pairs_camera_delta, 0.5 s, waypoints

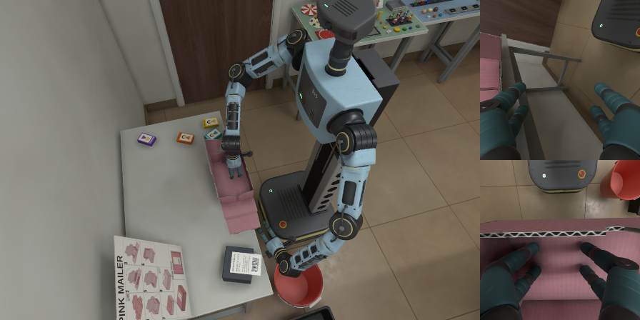R -30 47 1380, 1 52 85, 24 83 -51, 54, tips 19 -35 131, 19 35 131, -19 37 131, -19 -36 131. L 116 330 1300, -35 -38 86, 41 76 51, 91, tips 18 54 131, 19 -54 131, -19 -54 131, -19 54 131. Base. Camera 2016, -1 -53 -85

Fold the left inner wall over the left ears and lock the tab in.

R: position x=+1 y=+4 z=+11 rotation rx=+0.1 ry=-0.1 rz=+0.0 grip=+2 thumb thumb_x=-1 thumb_y=-1 thumb_z=+1 index index_x=+0 index_y=+1 index_z=+1 middle middle_x=+0 middle_y=-3 middle_z=+1 ring ring_x=+0 ring_y=+1 ring_z=+1 | L: position x=-8 y=-53 z=-67 rotation rx=-1.3 ry=+1.3 rz=+4.6 grip=-46 thumb thumb_x=+0 thumb_y=-15 thumb_z=+0 index index_x=+0 index_y=+20 index_z=-1 middle middle_x=+0 middle_y=+20 middle_z=-1 ring ring_x=+0 ring_y=-20 ring_z=-1 | base forward=+0 left=+0 turn_left=+0.0
